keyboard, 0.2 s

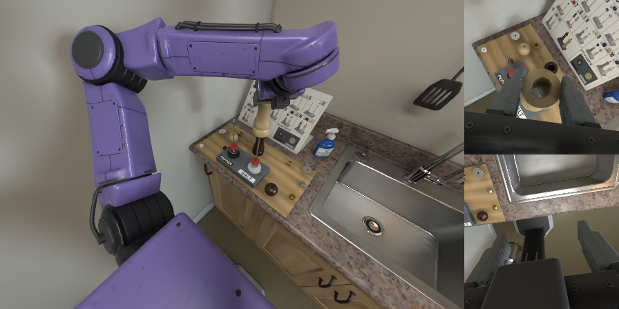R 480 117 170, 0 100 0, 76 0 -66, 94. L 97 229 409, -8 72 69, 99 -1 12, 49. Base. Head 41 49. Camera 603, 0 75 66, 100 0 0

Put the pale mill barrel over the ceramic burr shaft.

L> x10
